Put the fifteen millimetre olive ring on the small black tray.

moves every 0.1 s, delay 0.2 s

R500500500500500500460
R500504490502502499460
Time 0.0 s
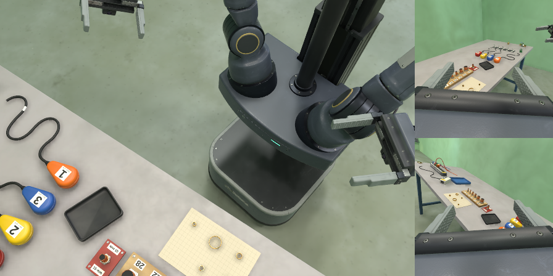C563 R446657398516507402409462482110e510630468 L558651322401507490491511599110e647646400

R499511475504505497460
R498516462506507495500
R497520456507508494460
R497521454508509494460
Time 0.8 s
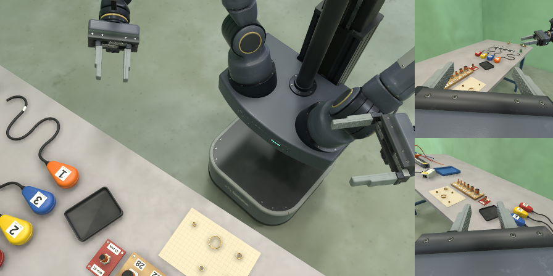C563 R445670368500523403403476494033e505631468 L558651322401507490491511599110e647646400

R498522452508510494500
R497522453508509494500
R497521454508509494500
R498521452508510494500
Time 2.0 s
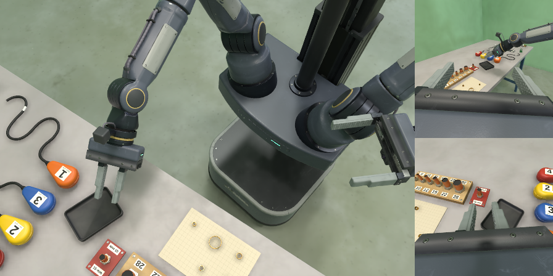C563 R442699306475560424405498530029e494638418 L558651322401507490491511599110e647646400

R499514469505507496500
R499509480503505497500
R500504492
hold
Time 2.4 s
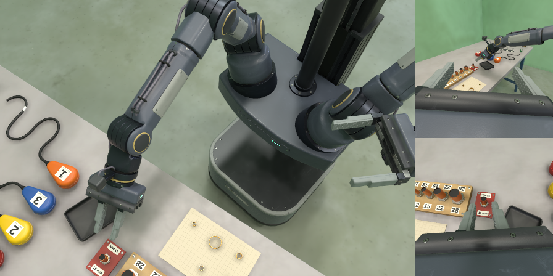C563 R442704294472566431407500538029e500646399 L558651322401507490491511599110e647646400

hold
R500499501
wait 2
R500498502
hold
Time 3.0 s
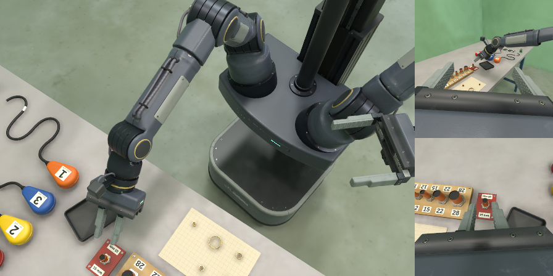C563 R442705294472566431408500538029e500646398 L558651322401507490491511599110e647646400

hold
R499501500
R496510493
R493520486
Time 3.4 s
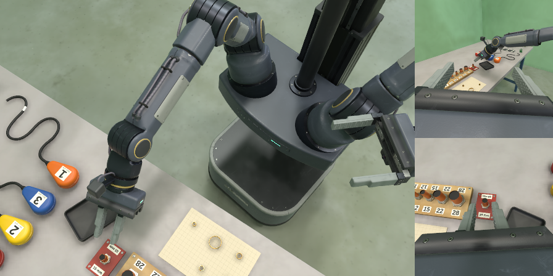C563 R441705294472566431408500538029e500647398 L558651322401507490491511599110e647646400

R491527482
R492526482
R494521488
R497516494500500501500
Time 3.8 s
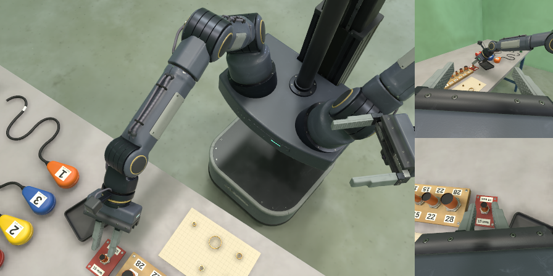C563 R438715287472567431408500538029e497655391 L558651322401507490491511599110e647646400

R499508498
R500503500
hold
hold
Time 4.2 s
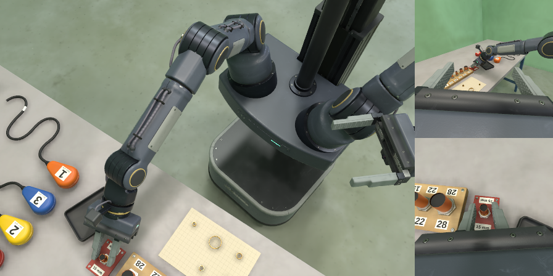C563 R437719285471566431408499538029e496658388 L558651322401507490491511599110e647646400

R500499501500500500493
hold
hold
R501499502500500500493
hold
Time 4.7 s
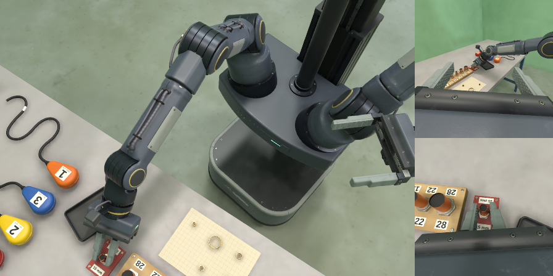C563 R437719285471567431408499538022e496658388 L558651322401507490491511599110e647646400

R500499502500500500493
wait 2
R500498502
R500494502
R500489502
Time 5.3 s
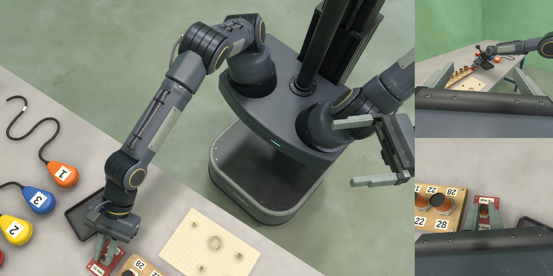C563 R437719285471566431408499538016e496658388 L558651322401507490491511599110e647646400

R501484502
R500482501
R500479501
R500477503
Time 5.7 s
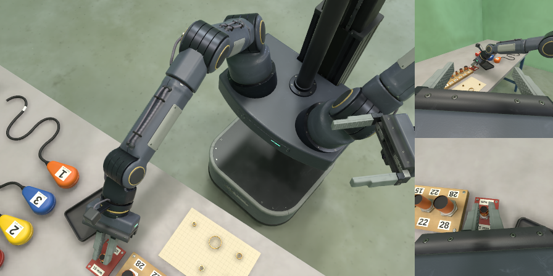C563 R438715285471567431408499538017e497656389 L558651322401507490491511599110e647646400

R496476511499501500500
R492479522499503500500
R487488535500504500500
R485498543500504500500
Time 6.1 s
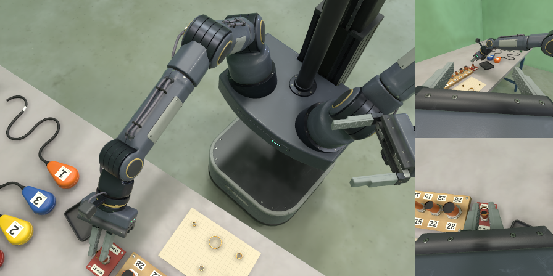C563 R436706288470566431408500539016e498652393 L558651322401507490491511599110e647646400

R482507547500505500500
R483513544500505500500
R488519532501504500500
R493522520501503499500
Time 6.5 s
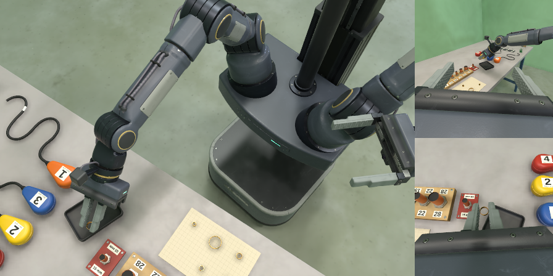C563 R430706305466566433411500545016e496644404 L558651322401507491491511599110e647646400

R497515510
R499505504500501500500
hold
R501499501
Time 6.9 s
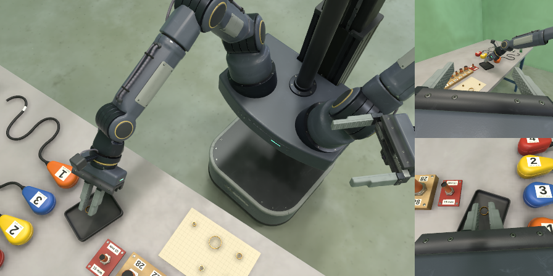C563 R426713312464567435413500549016e494644406 L558651322401507490491511599110e647646400

R500501501
R500508501
R500516501
R500518501
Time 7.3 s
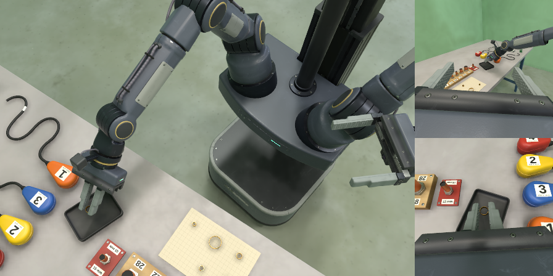C563 R427714312464567435413500549016e494644406 L558651322401507490491511599110e647646400

R500515501
R501510501
R501506501
hold
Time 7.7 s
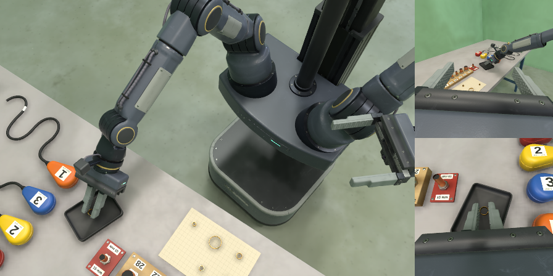C563 R426721312464567435413500549016e491646405 L558651322401507490491511599110e647646400

hold
hold
R500499501500500500518
hold
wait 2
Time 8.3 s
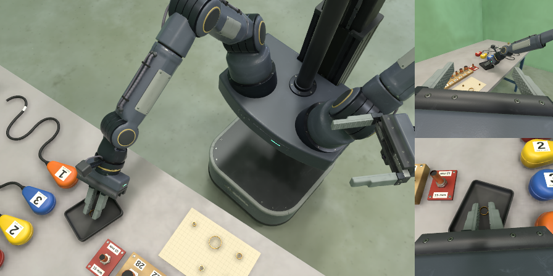C563 R427722312464567435413500549016e491646405 L558651322401507490491511599110e647646400

hold
hold
R501491502
R502477503
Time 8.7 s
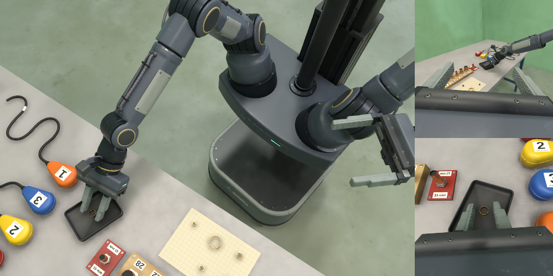C563 R427722312464567435413500549034e491646405 L558651322401507490491511599110e647646400

R504463508
R508457514
R511456519e516480525
R512459520e515482526
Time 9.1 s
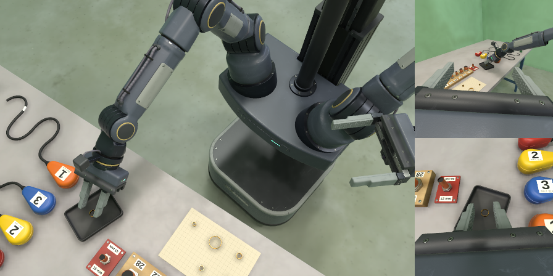C563 R428709315464566435413500549034e496641409 L558651322401507490491511599110e647646400

R508470516e512488519
R504486507500500500500
hold
hold
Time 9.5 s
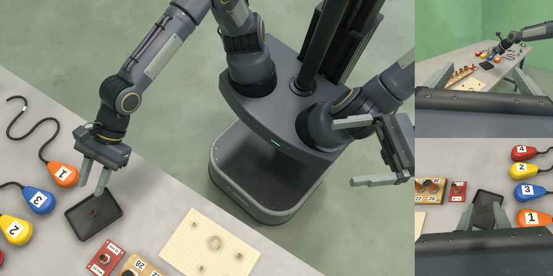C563 R432697321464566435413500549034e501636417 L558651322401507491491511599110e647646400

hold
hold
hold
hold
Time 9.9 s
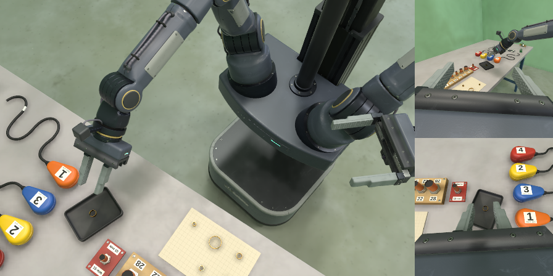C563 R431697321464566435413500549034e501636417 L558651322401507490491511599110e647646400

hold
hold
hold
hold
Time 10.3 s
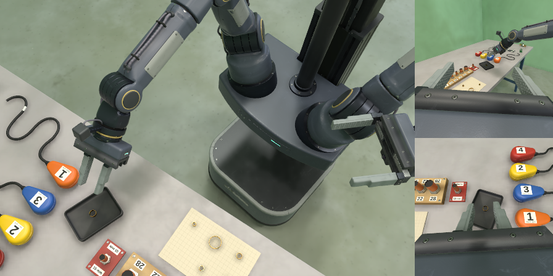C563 R431697321464566435413500549034e501636417 L558651322401507490491511599110e647646400

hold
hold
hold
hold
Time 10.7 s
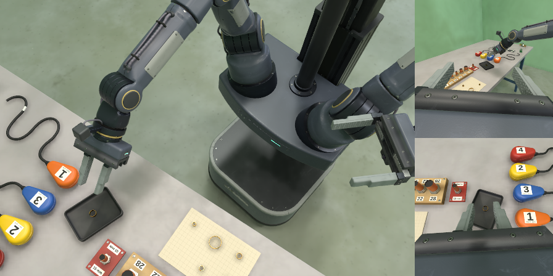C563 R431697321464566435413500549034e501636417 L558651322401507490491511599110e647646400

done
